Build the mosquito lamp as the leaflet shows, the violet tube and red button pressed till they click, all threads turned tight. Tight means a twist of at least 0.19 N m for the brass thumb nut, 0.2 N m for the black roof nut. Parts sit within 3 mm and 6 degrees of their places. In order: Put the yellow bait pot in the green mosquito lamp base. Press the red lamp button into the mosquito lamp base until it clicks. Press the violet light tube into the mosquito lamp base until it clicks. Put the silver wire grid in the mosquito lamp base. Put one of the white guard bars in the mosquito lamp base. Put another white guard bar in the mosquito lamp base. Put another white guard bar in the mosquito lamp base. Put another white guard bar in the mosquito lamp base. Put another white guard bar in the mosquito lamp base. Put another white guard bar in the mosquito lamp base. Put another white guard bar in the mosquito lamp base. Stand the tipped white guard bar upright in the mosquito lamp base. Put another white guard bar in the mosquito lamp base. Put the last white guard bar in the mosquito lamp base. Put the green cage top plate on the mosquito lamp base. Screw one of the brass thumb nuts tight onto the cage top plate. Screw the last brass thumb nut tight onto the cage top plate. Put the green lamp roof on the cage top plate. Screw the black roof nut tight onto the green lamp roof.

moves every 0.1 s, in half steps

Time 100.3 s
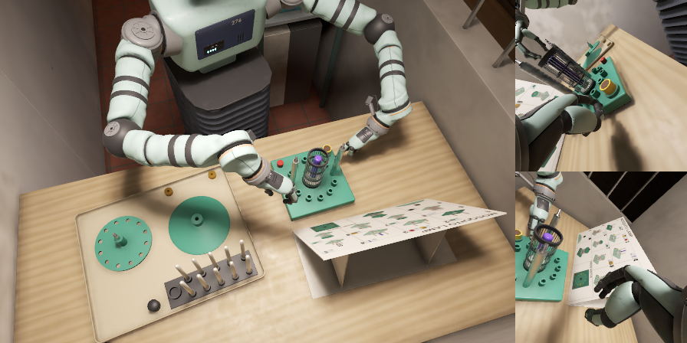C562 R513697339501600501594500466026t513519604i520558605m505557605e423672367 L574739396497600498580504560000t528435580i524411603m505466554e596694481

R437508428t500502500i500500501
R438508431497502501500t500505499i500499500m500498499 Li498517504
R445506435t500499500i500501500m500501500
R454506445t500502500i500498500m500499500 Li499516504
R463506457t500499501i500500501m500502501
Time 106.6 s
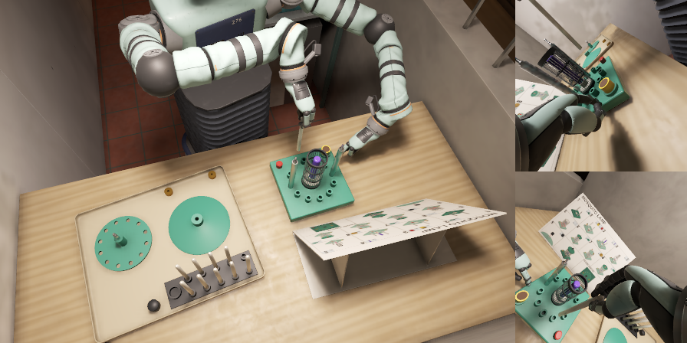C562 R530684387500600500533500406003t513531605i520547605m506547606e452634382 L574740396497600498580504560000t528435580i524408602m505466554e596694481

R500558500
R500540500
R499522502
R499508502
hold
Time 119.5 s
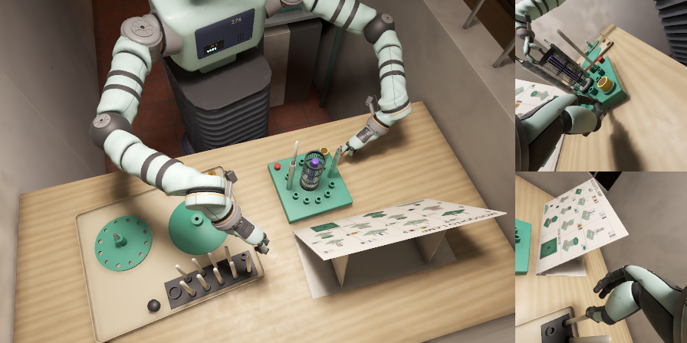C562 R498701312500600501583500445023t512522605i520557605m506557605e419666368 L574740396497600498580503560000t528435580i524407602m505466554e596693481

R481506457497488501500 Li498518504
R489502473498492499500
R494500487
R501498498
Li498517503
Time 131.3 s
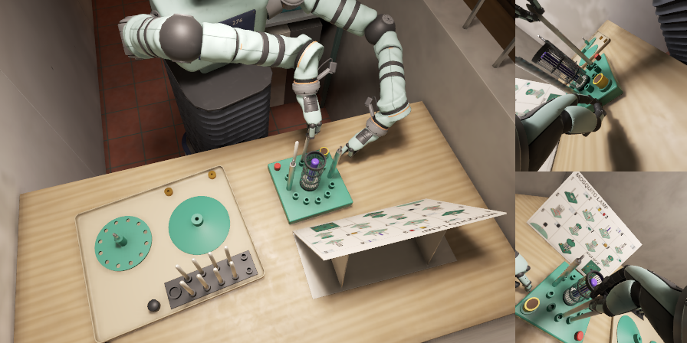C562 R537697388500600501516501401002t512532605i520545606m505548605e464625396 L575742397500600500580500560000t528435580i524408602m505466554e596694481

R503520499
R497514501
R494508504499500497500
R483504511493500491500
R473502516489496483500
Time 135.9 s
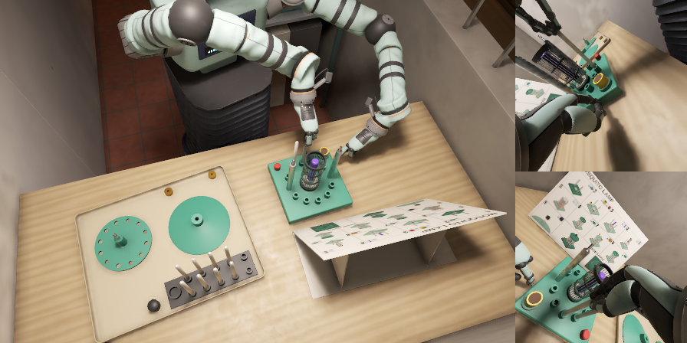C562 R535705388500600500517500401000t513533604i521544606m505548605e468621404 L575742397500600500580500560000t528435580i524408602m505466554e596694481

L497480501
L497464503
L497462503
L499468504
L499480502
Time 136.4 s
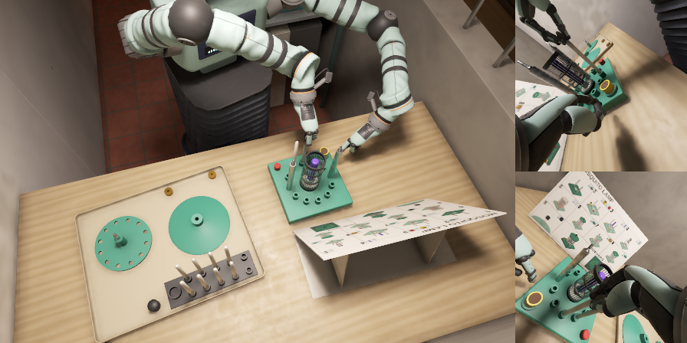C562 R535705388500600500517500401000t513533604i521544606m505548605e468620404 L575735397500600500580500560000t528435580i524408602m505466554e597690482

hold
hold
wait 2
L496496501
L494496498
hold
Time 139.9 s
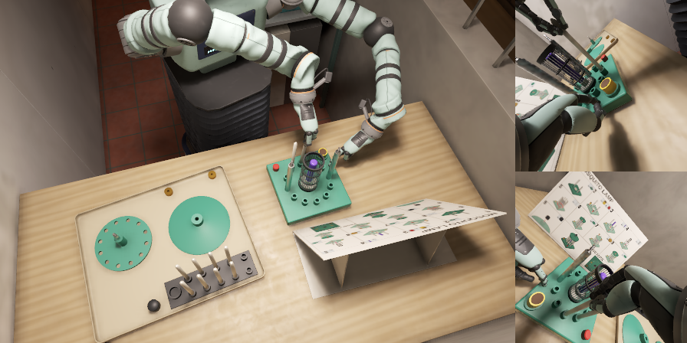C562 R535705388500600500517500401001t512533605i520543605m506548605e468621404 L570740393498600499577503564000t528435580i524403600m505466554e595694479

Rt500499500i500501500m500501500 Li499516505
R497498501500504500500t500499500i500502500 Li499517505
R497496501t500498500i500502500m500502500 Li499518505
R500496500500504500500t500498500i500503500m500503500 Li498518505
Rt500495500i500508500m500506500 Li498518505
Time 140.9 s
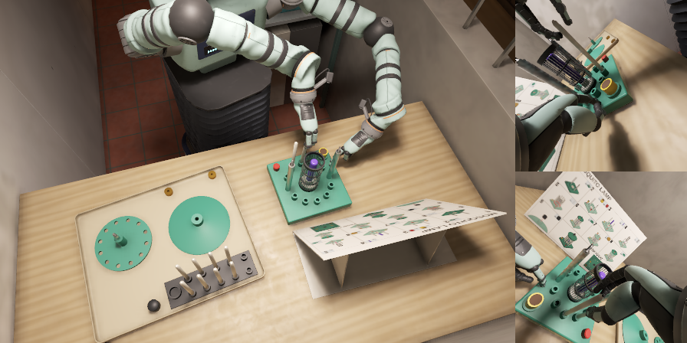C562 R535704388500600500514500401023t512521605i520557605m506558606e469621404 L570740393497600498577503564000t528435580i524406601m505466554e595694479

R500486500500494500500 Li498521505
R499470497 L502510505
R494456494500496500500 Li498521505
R485442482500492500500 Li498521505
R474436465500486500500
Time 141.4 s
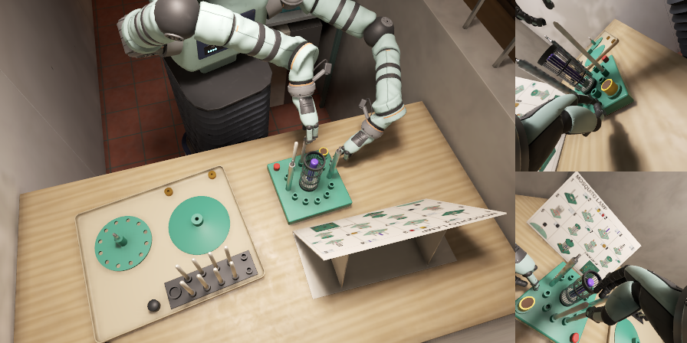C562 R533694385500600500521500402023t512521605i520557605m506558606e463617403 L570740393497600498577503564000t528435580i524408602m505466554e595694479

R459454443502478501500
R446480425502470501500
R443500418500468500500
R443510418500468500500e414532439
R442514419500468500500e415536448
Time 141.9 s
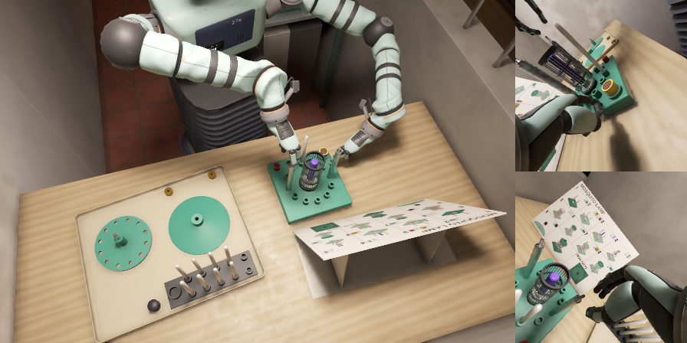C562 R519691364500600501548501412024t512521605i520557605m506558606e439620387 L570739393497600498577503564000t528435580i524410603m505466554e595694479

R442516419500468500500
R442516419500468500500 Li498517504
R443514418500468500500
R445514418498466499500 Li498516504
R444514420498466499500
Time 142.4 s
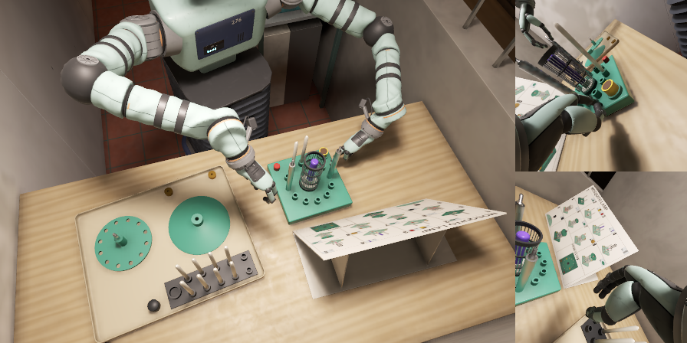C562 R503696341501600501573500431024t512521605i520557605m506558606e417633377 L570739393497600498577503564000t528435580i524410603m505466554e595694479

R442516419499466502500 Li498516503
R444516420499468502500
R448514421498468499500
R450512427498470499500 Li498515503
R458510440498474499500 Li498514503
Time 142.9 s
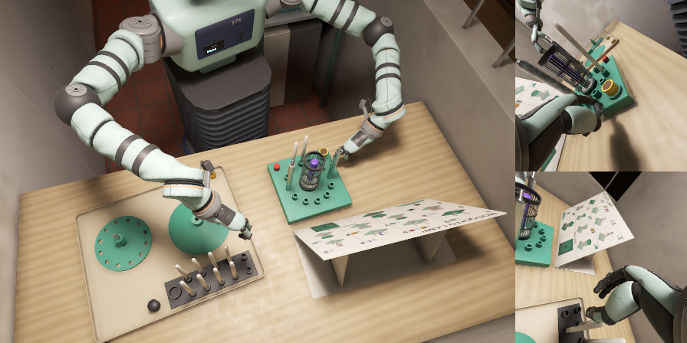C562 R487700320501600501589500455024t512521605i520557605m506558606e408648372 L570739393497600498577503564000t528435580i524410603m505466554e595694479

R466508452500478500500
R477506464499484502500 Li499513503
R485504477497490501500
R493500489 Li499513503
R498498499500498500500
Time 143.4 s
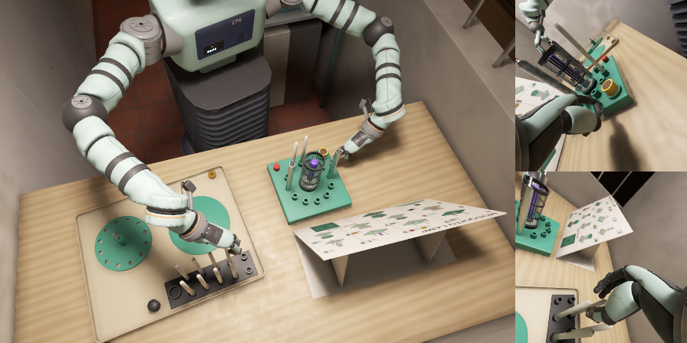C562 R482702312501600501594500465024t512521605i520557605m506558606e409654370 L570740393497600498577503564000t528435580i524409602m505466554e595694479

Li499513503
hold
Li499513503
hold
R504498501
R508498503e511494500
hold
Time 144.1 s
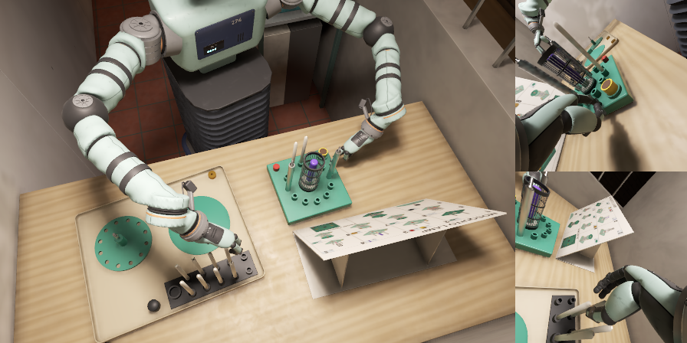C562 R483702312500600501594500465024t512521605i520557605m506558606e409654370 L570740393497600498577503564000t528435580i524408602m505466554e595694479

hold
hold
hold
R499516502499500502500
R497534503
R499536504
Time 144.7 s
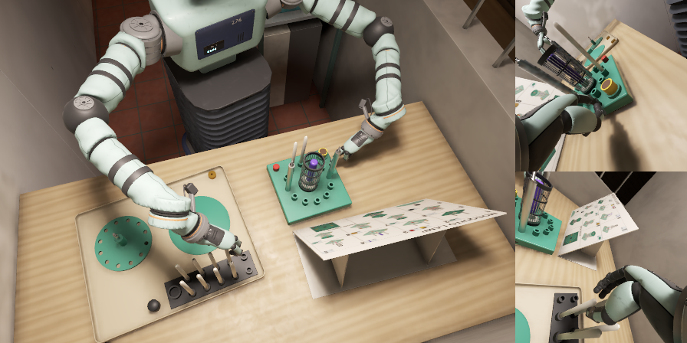C562 R482707312500600500594500465024t512521605i520557605m506558606e409655370 L570740393497600498577503564000t528435580i524408602m505466554e595694479

R499528502 Li498514504
R501514503
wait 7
Li499515504
hold
Li499516504
hold
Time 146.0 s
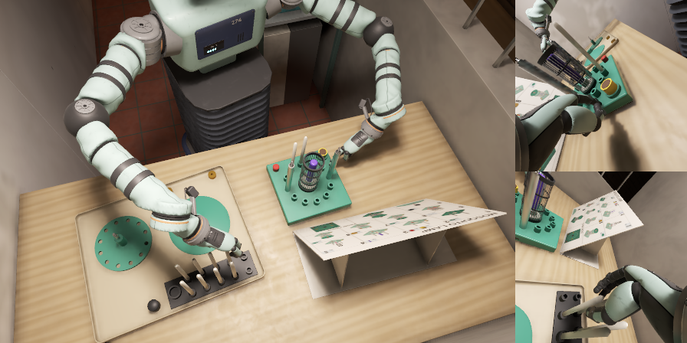C562 R482710313500600500594500465024t512521605i520557605m506558606e409657370 L570740393497600498577503564000t528435580i524407602m505466554e595694479

Re501514498
Re497534497
Re498546495
R501498503e499554496
Re501558496 Li498516504
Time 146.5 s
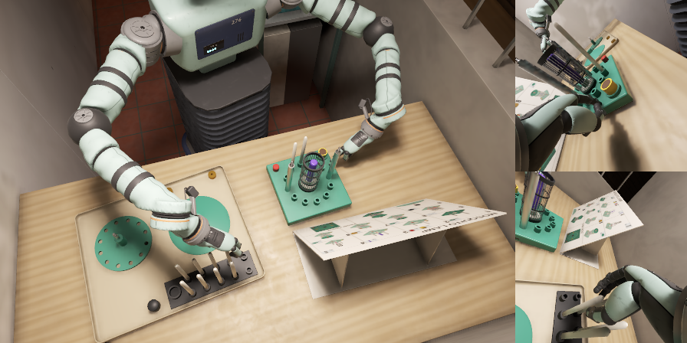C562 R482710313500600500594500465024t512521605i520557605m506558606e407666369 L570740393497600498577503564000t528435580i524407602m505466554e595694479

Re507558498
Re511556500
Re517558500 Li498517504
Re523562502
R504496501498500499500e528560504
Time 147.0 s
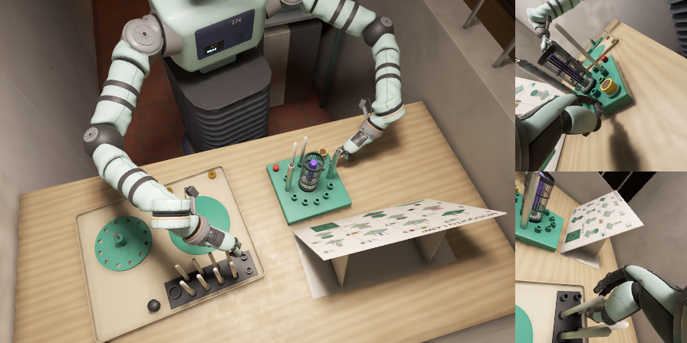C562 R482710313500600501594500465024t512521605i520557605m506558606e410681369 L570740393497600498577503564000t528435580i524407602m505466554e595694479

Re534556506
Re542554507
Re548552509
R502498501e540536508
Re522514504
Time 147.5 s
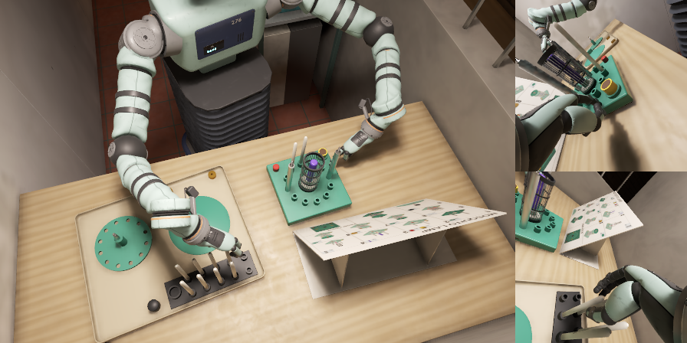C562 R482710313500600500594500465024t512521605i520557605m506558606e419695371 L570740393497600498577503564000t528435580i524408602m505466554e595694479

R501496503499500502500
Li498517505
hold
Rt500504500i500497500m500497500
Rt500506500i500495500m500494500
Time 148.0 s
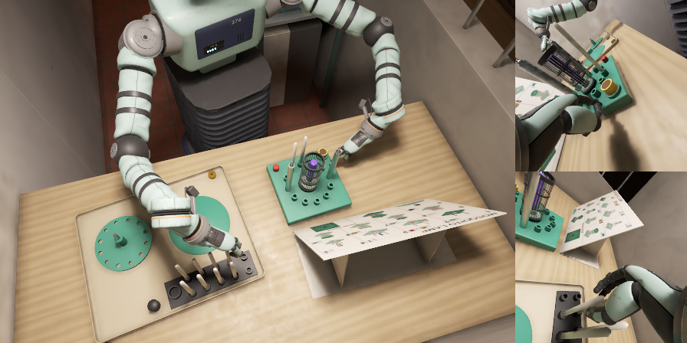C562 R482710313500600500594500465022t512522605i520556605m506557606e420695372 L570740393497600498577503564000t528435580i524408603m505466554e595694479

Rt500506500 Li498517504
Rt500506500i500495500m500494500
Rt500506500i500495500m500494500
Rt500506500i500495500m500494500
Rt500506500i500495500m500494500 Li498517503
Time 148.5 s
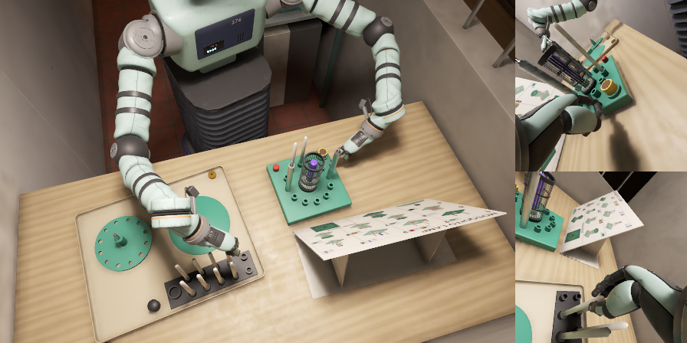C562 R482710313500600500594500465005t512530605i520549605m506548606e420695372 L570740393497600498577503564000t528435580i524408603m505466554e595694479

Rt500501499i500495500m500499499
Ri500494500 Li499516503
Rt500507498i500499499m499496498 Li499515503
R502494501
R501472503t501507499
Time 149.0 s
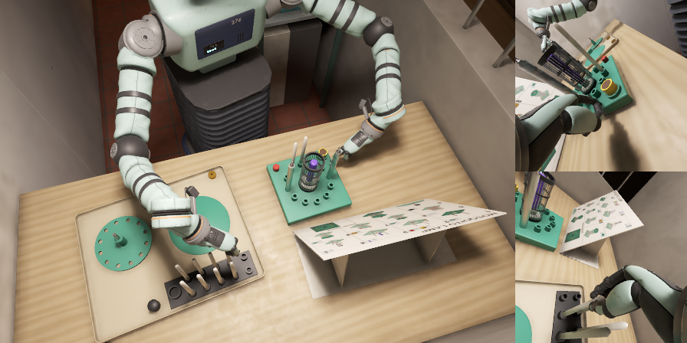C562 R482710312500600500594500465003t512531605i520546606m505547606e420695371 L570740393497600498577503564000t528435580i524408602m505466554e595694479

R504446506
R511426517
R520416533500498500500
R534422553500496500500
R543432564500494500500
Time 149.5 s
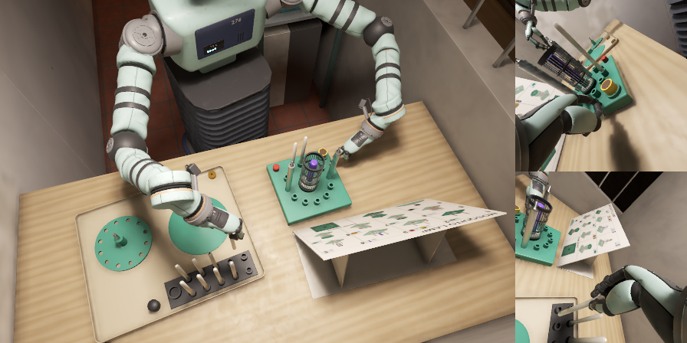C562 R487691319500600499594500467002t513532605i520547605m505547606e421686369 L570740393497600498577503564000t528435580i524408602m505466554e595694479

R546440572500494500500 Li499515504
R549444575502494501500
R551444576502494501500
R549444575501494498500t499505498i499498499e533470497 Li499515504
R549444575501494498500e537470498
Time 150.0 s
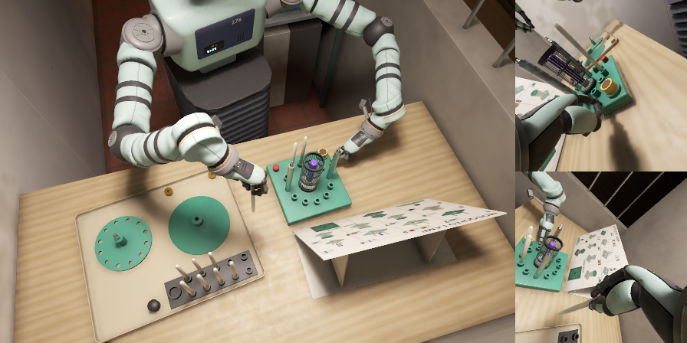C562 R500676339499600499596500472002t513532605i520547605m505547606e426678368 L570740393497600498577503564000t528435580i525408602m505466554e595694479

R549444575502494501500
R549444575502492501500 Li498515504
R547444575501492498500
R549448575501494498500
R551458576501494498500
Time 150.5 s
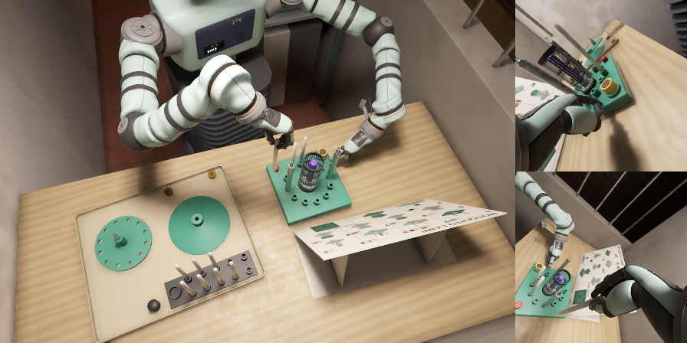C562 R513661360500600499597500478002t513532605i520547605m505547606e436665369 L570740393497600498577503564000t528435580i524407602m505466554e595694479

R546486572500494500500e543488509
R541516564500494500500e538514507
R530552545e520544503
R518582528503498499500e502566501
R506592513e493578502 Li498516504
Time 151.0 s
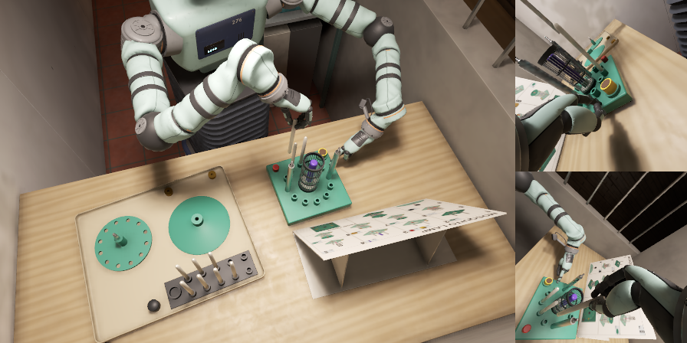C562 R523670375500600500598500482002t513532605i520547605m505547606e443671370 L570740393497600498577503564000t528435580i524407602m505466554e595694479

R501590504e490578503
R499580502e492568505 Li498516504
R500564500
R500544500
R499528502
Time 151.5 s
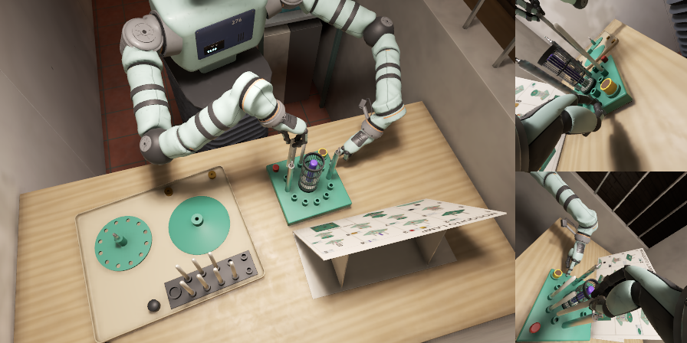C562 R523690375500600500598500482002t513532605i520547605m505547606e440687371 L570740393497600498577503564000t528435580i524407602m505466554e595694479

R501514503 Li498517504
hold
R500498500
hold
hold
hold
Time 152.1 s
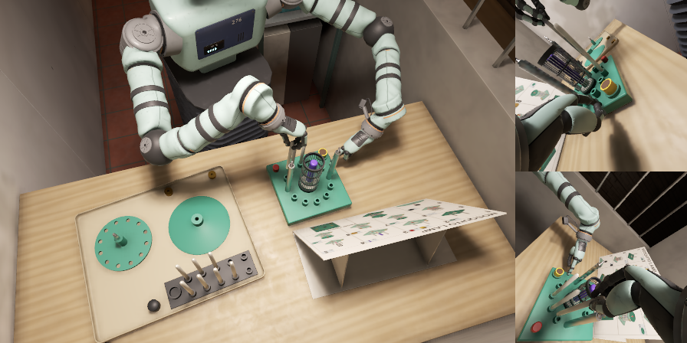C562 R523692375500600500598500482002t513532605i520547605m505547606e440689371 L570740393497600498577503564000t528435580i524408602m505466554e595694479

R500498500 Li499517503
hold
R500498500
R500498500
Li499517504
hold
hold
Li498517504
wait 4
Li498517504
hold
R500500500
R506514489 Li498516504
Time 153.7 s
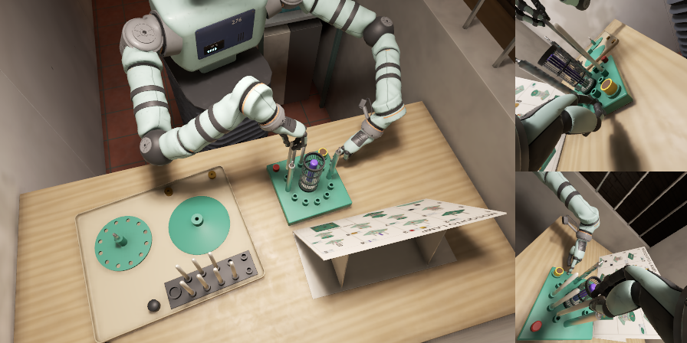C562 R523692375500600500598500482002t513532605i520547605m505547606e440689371 L570740393497600498577503564000t528435580i524409602m505466554e595694479

R512528479
R509530482
R502522494
R500514500497500501500 Li498515504
R499510502498500499500
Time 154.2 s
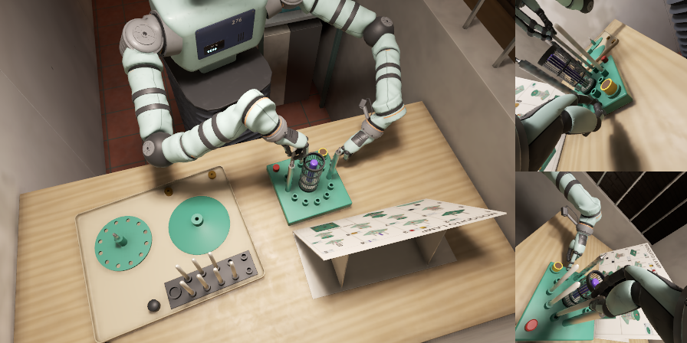C562 R524699372500600500598500482002t513532605i520547605m505547606e440694373 L570740393497600498577503564000t528435580i524408602m505466554e595694479

R489506496503500491500e485530507
R476504489509498482500
R474504489509488482500 Li499516504
R481502493505474487500
R492502499496442492500 Li499515504
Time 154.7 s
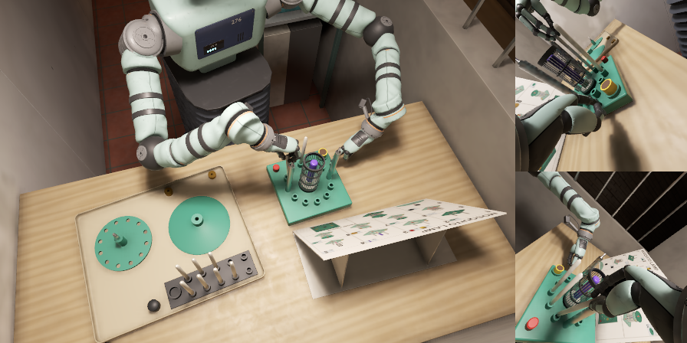C562 R520700370512599505599489492002t513532605i520546605m505547606e433702375 L570740393497600498577503564000t528435580i524409602m505466554e595694479

R498502506489410494500e528500506
R499502508487392495500
R497502508487388495500
R494502506488386493500e559452496 Li499514503
R494500506487392495500e562446499
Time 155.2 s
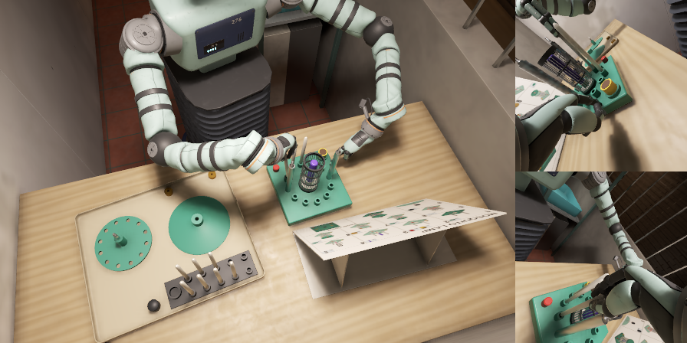C562 R519701372512599505561488578002t513532605i520547605m505546605e444695374 L570740393497600498577503564000t528435580i524408602m505466554e595694479

R503500527475432504500e542460502
R510498548465482509500e518486504
R505500538477540504500e486526503
R499502515500586494500e456558503
R494500498511608487500e445566506
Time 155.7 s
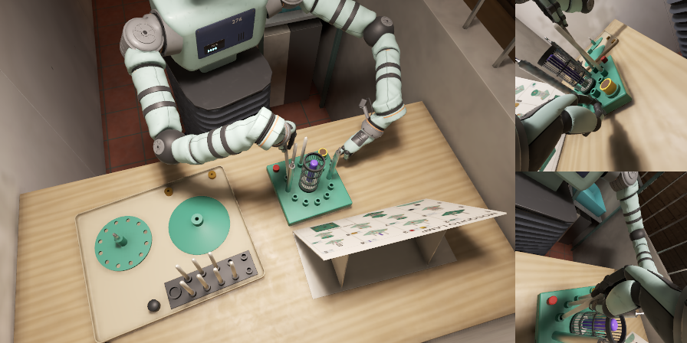C562 R520701378508599489564504577002t513532605i520547605m505546605e444696375 L570740393497600498577503564000t528435580i524407602m505466554e595694479

R494500494514614484500
R496500494514614484500e454544509 Li500514504
R499500496516608486500
R508500495514580497500
R517496489512544507500e518480496
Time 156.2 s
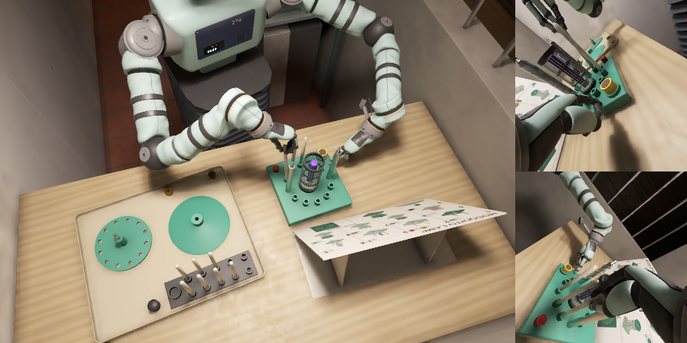C562 R519702377509599493599491491002t513532605i520547605m505546606e435704376 L570740393497600498577503564000t528435580i525407602m505466554e595694479

R520496486512520513500
R519500488510506514500 Li498515504
R513498494505500508500
hold
R500498500
